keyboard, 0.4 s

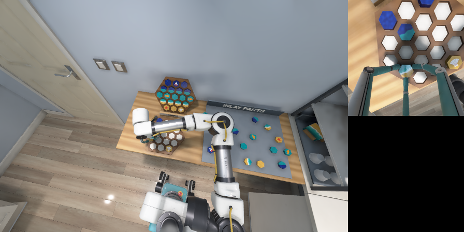R -158 847 288, 0 100 -1, 34 -1 -94, 39, tips 0 -26 199, 23 13 200, -23 13 200. Base. Camera 877, 0 88 47, 100 0 0

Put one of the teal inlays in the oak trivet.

> r1 s1 z6 thumb 0 -2 0 index 3 1 0 middle -3 2 1
